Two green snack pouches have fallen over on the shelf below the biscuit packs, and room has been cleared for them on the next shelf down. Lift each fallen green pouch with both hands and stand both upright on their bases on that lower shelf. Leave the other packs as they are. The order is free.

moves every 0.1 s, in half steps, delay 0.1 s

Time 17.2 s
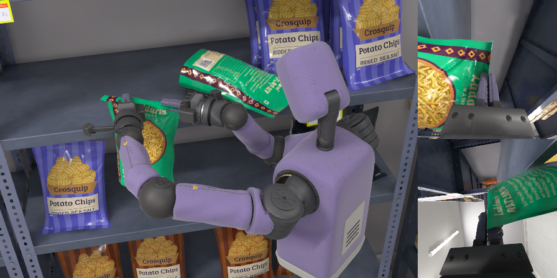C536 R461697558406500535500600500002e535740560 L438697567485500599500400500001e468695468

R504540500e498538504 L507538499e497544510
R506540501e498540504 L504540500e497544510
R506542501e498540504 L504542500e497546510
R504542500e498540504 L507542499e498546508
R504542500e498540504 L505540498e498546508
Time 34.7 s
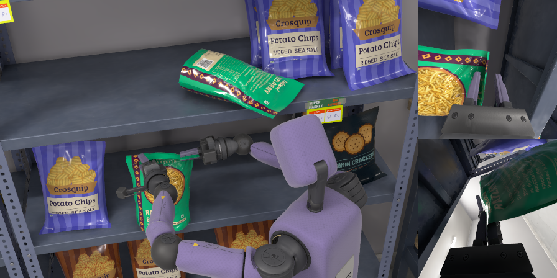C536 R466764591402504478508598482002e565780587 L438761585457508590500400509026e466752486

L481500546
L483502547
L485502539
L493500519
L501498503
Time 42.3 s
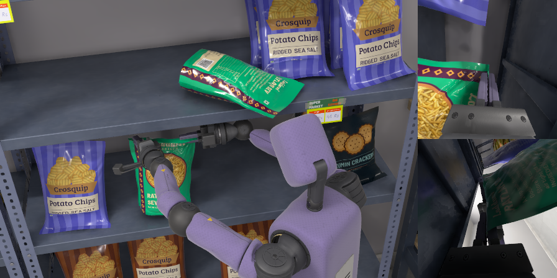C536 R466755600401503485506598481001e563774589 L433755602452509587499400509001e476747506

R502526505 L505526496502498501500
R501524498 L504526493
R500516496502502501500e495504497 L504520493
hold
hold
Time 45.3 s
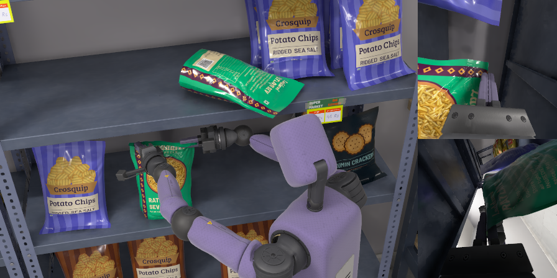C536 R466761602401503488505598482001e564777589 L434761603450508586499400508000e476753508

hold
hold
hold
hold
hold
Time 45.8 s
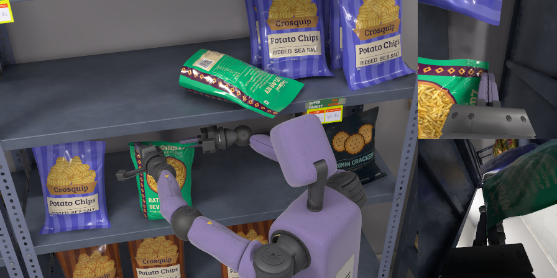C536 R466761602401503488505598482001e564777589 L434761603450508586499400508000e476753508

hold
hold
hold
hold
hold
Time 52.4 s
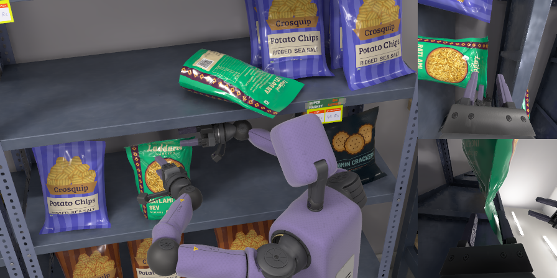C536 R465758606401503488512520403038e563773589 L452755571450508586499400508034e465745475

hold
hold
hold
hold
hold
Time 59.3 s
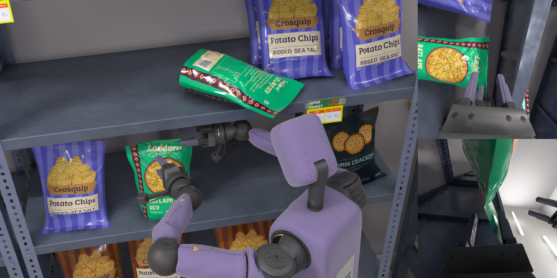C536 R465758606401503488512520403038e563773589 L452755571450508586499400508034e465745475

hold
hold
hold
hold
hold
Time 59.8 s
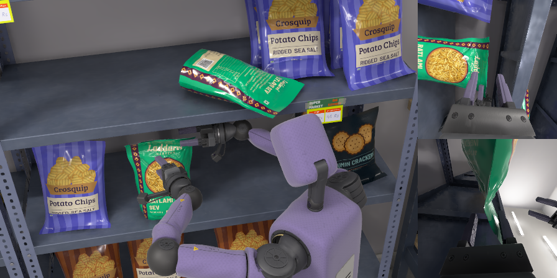C536 R465758606401503488512520403038e562773589 L452755571450508586499400508034e465745475

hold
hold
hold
R503498495500500500524
hold
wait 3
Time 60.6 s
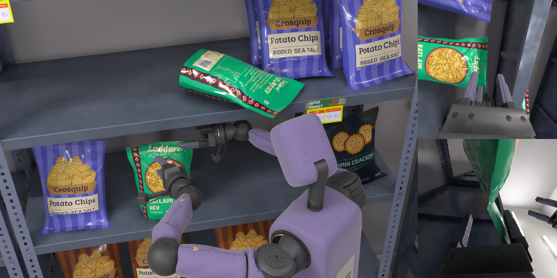C536 R465758605401503488512520403062e563773589 L452755571450508586499400508034e465745475

hold
hold
hold
hold
hold
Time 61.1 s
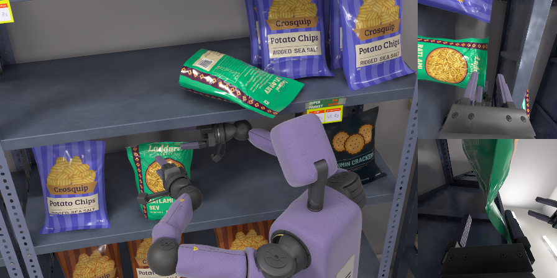C536 R465758605401503488512520403062e563773589 L452755571450508586499400508034e465745475

hold
hold
hold
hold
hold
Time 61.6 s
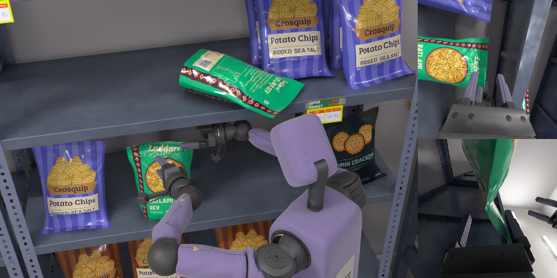C536 R465758605401503488512520403062e563773589 L452755571450508586499400508034e465745475

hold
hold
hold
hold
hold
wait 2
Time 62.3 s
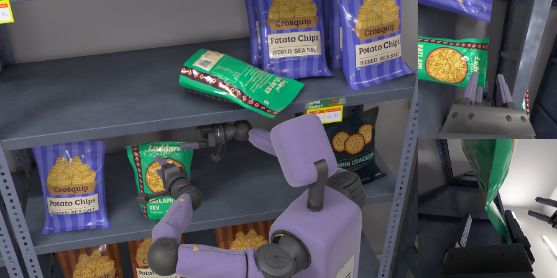C536 R465758605401503488512520403062e563773589 L452755571450508586499400508034e465745475

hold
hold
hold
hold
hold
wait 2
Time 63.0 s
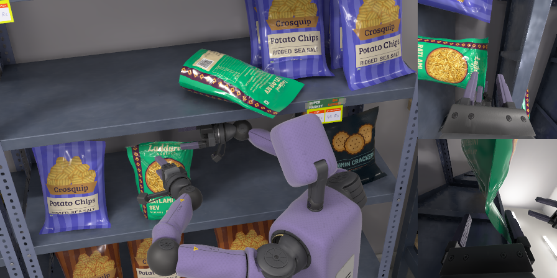C536 R465758605401503488512520403062e563773589 L452755571450508586499400508034e465745475

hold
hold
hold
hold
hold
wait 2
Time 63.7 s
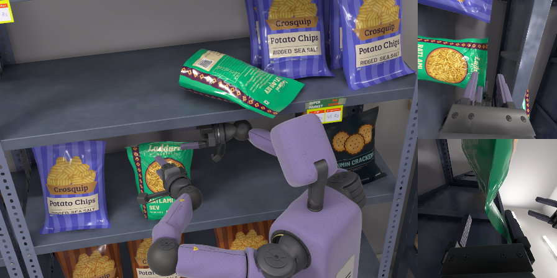C536 R465758605401503488512520403062e563773589 L452755571450508586499400508034e465745475

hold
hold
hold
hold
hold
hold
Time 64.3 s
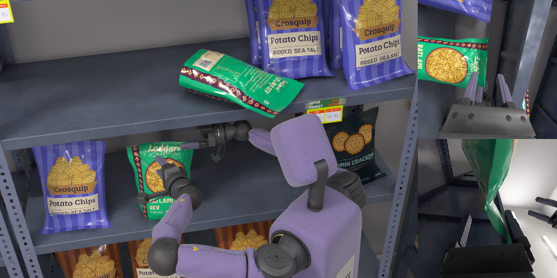C536 R465758605401503488512520403062e563773589 L452755571450508586499400508034e465745475

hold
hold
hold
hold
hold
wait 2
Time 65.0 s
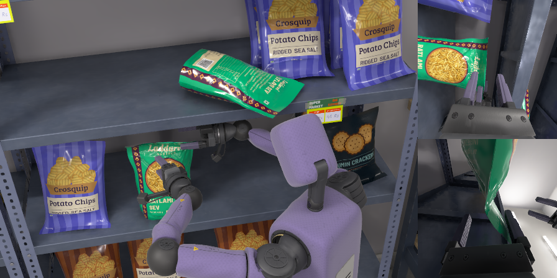C536 R465758605401503488512520403062e563773589 L452755571450508586499400508034e465745475

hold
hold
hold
R510498498 L502498496500500500512
R518498500
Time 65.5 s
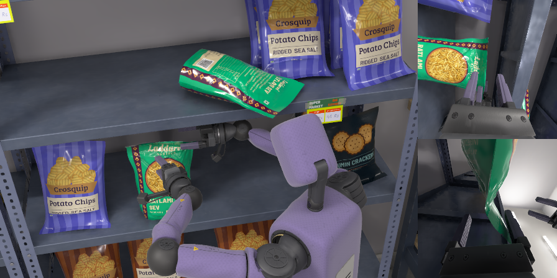C536 R466758605401503488512520403062e563773590 L452755571450508586499400509034e465745475

R527498500e519496507
R536498500e528498507
R540498500
R543498499
R543498499
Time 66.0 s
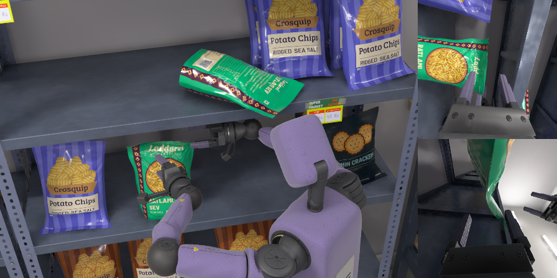C536 R475758607401503488512520403062e573773591 L452755571450508586499400509046e465745475

R544498498496502503500 L502500496501500498500
R542494488479510514500 L507498499503502495500
R544488480456518529484 L516492499507504486500e501494503
R551480470440522543500 L531486500515506470500
R558474460429518556500 L544480502523508455500
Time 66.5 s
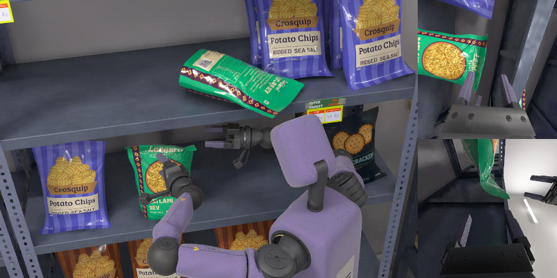C536 R488756603402481503499492400061e588776589 L456753572454508588487401502046e465745475

R565470457426508561500 L552478504525512446500
R570468459428496562500 L556476504525512441500
R566464466433484556500 L559474503525512438500
R561462473440472548500 L559474503523514438500
R553460475447460538500 L562474502521514437500e500508513
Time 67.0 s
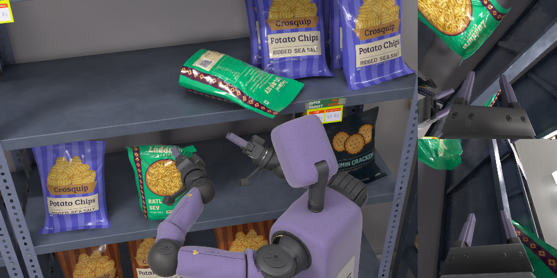C536 R505747594420444522525436427046e592799572 L471747573469509595435425486046e465748477

R548462475454450528500 L564476501519514436500e502508519
R552470468463444515500 L564476501517514437500e502508519
R560478461472440506500 L565474500514514437500
R573482450484442496500 L566474498512516437500
R582486441500446487500e553488475 L566476498510516436500
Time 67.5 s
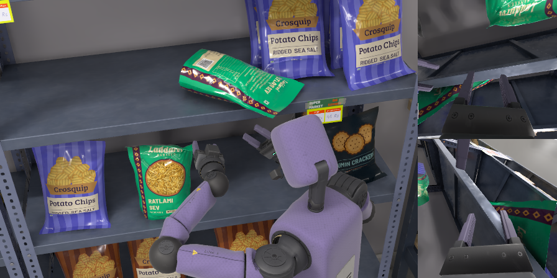C536 R521740585420441501557422473046e602800565 L489740574488508599403479490046e465750482

R579486437516458477500e543484482 L566476498508516435500
R568486441530472468500e544468498 L566476498506516436500
R550480451549490457500 L565476495502516434500
R533472465561506450500 L565476495500516435500
R526466489564520445500 L565474495497518436500
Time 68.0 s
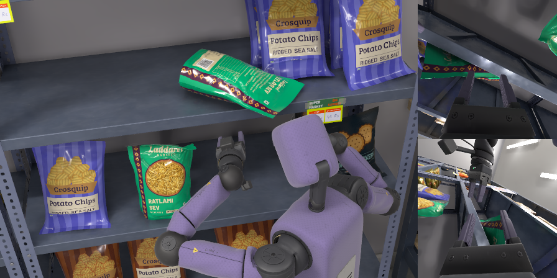C536 R537736572408472472537416462046e614791564 L505734574505506600407536503046e467753489

R526462511559530445500 L565474495497518436500
R537458524536538451500 L565476495495518435500
R552460531509544464500 L566476493492520436500e526514547
R568464534476552490500 L564476492487520437500e524508541
R583468535450558515500 L564474490486520439500
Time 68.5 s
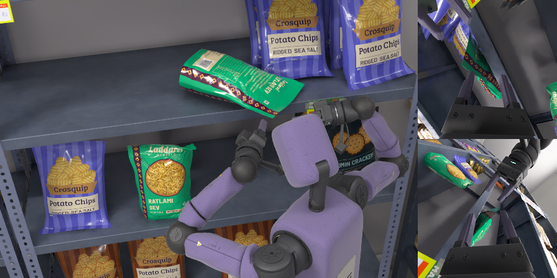C536 R549726578402520505481423439046e619766575 L525727574528503596452587511046e474758504

R595474533434556538500 L559474490487520442500
R597480529433550553500 L552478491486518448500
R582488524444538552500 L536484491490512463500
R562494516461524541500 L517492493495506479500
R535496506479512523500 L505496494497504492500
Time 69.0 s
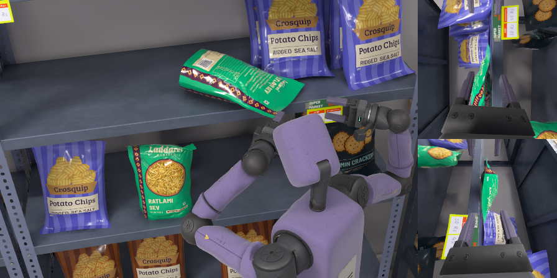C536 R571721585408494540503400492046e620779567 L537722572541499591492600504046e480761513

R512498499494504508500
hold
hold
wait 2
E496491
E486467
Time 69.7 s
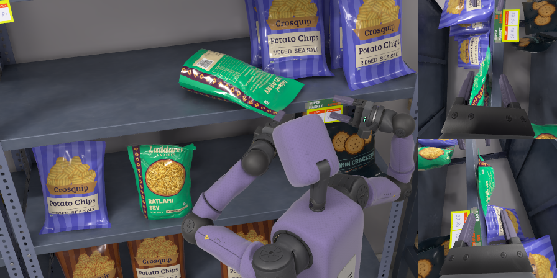C536 R573721586409492541507400495046e620780567 L537722572542500591492600504046e480761513

E472435
E460406
E454392
E456397
E467423
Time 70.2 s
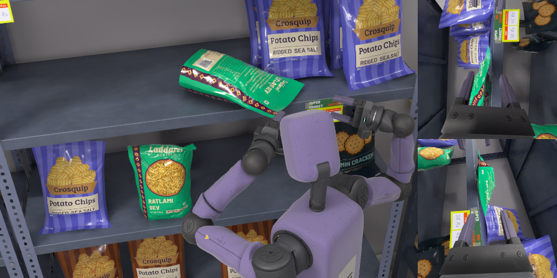C536 R573721586409492541507400495046e620780567 L537722572542500591492600504046e480761513

hold
hold
hold
R501498496
hold
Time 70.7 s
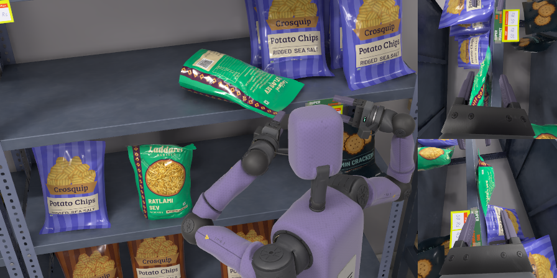C536 R573721586409492541507400495046e620780567 L537722572542500591492600504046e480761513

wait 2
R499498494500504500500 L499498496
R499498494500508500500
R502498492500510502500 L496498501502498498500
R506498493500512502500 L494498511
R505498495500510502500 L491496525
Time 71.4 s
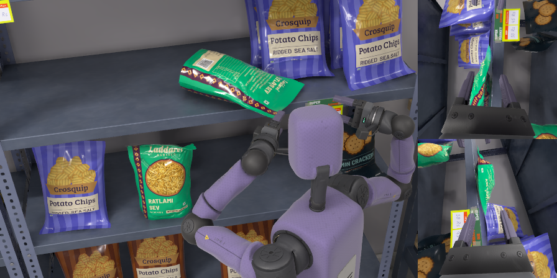C536 R573721585412491547507400495046e621780566 L536722573541499591493600505046e481762513

R503498495500506500500 L488496536
L485496544
L484496546
L485494542
L486494536
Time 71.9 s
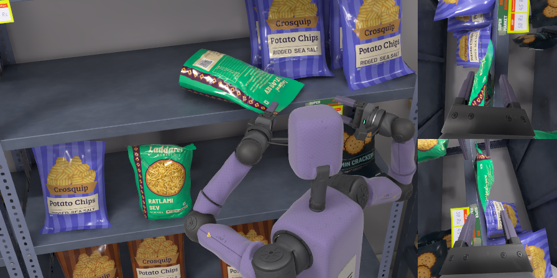C536 R574721585414491551507400495046e621780566 L533721585541499591493600505046e483760515

L491496525
L496498511
L498498502
hold
hold
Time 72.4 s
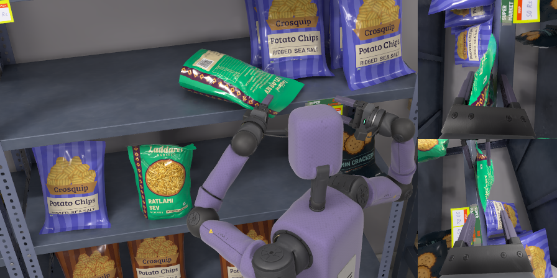C536 R574721585414491551507400495046e621780566 L531721591541498591493600505046e484760516

L501498496500500500460
L501498496500500500460
L501498496500500500460
L501498496500500500460
L499500496500500500472
hold
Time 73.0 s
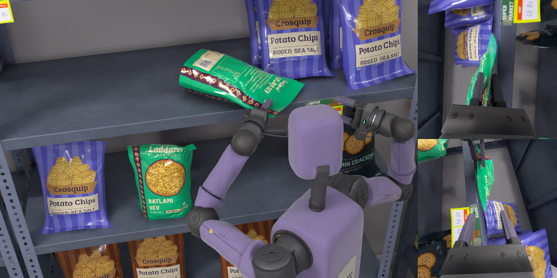C536 R574721585414491551507400495046e621780566 L531721591541499591493600505002e484759516

L501498494
hold
hold
L504498493
R499500496 L508496483
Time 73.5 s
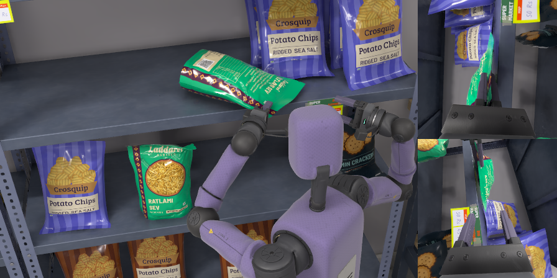C536 R574721585414491551507400495046e621780566 L531721590541499591493600504002e484759516

L515492468502502500500
L522490455502504500500e493494494
L528492446500506500500
L530496443500506500500
L528498445500506500500
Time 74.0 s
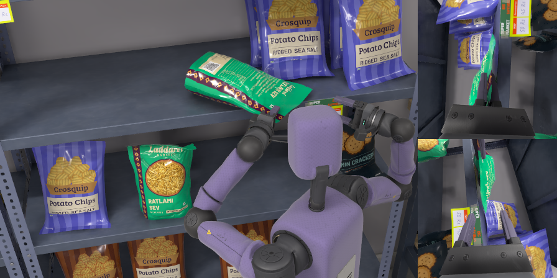C536 R574721585414491550507400495046e621780566 L536719581544499590493600505002e483759515

L524498452
L518498465500504500500
L511498478
L504498489
hold
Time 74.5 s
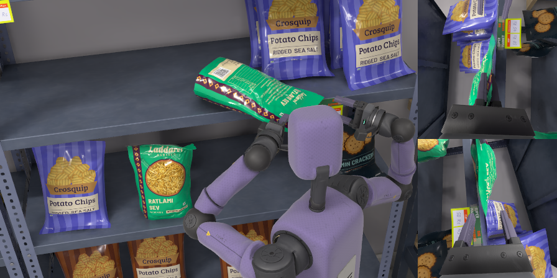C536 R574721585414491551507400495046e621780566 L541719572546499589493600505002e482759514

hold
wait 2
R499498496 L499498494
hold
hold
L501500494
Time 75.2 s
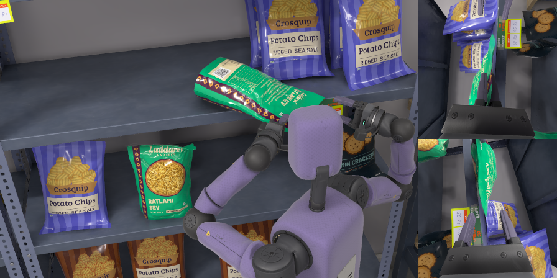C536 R573721585414491551507400495046e621780566 L541719572546499589493600505002e482759514

hold
hold
hold
hold
hold
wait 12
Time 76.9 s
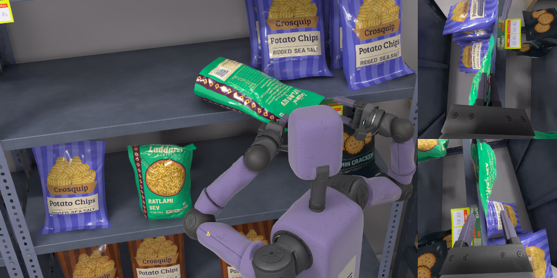C536 R573721585414491551507400495046e621780566 L541720572547499589493600505002e482759514

hold
hold
hold
hold
hold
